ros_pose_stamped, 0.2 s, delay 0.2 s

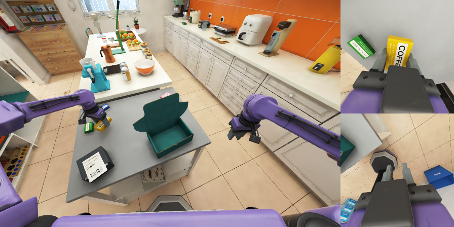R 400 -319 1009, 1 -1 -100, 0 -100 1, 29. L 556 403 927, 0 0 -100, -29 -96 0, 54. Base. Head -2 49. Camera 129 -2 1496, 66 -2 -75, -3 -100 0
right_pose: {position: {x: 0.3998, y: -0.3187, z: 1.0093}, orientation: {x: 1.000, y: -0.001, z: 0.004, w: 0.003}}
right_gripper: {position: 0.0286}
left_pose: {position: {x: 0.5557, y: 0.4032, z: 0.9271}, orientation: {x: -0.989, y: 0.148, z: 0.001, w: 0.001}}
left_gripper: {position: 0.0539}
base: {forward: 0.0000, left: 0.0000, turn_left: 0.000}
head: {pan: -0.027, tilt: 0.851}

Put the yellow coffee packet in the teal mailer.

right_pose: {position: {x: 0.3996, y: -0.3190, z: 1.0093}, orientation: {x: 1.000, y: -0.001, z: 0.004, w: 0.003}}
left_pose: {position: {x: 0.5001, y: 0.3572, z: 0.9687}, orientation: {x: -0.995, y: 0.100, z: 0.003, w: 0.001}}
left_gripper: {position: 0.0502}
base: {forward: 0.0001, left: 0.0000, turn_left: 0.000}
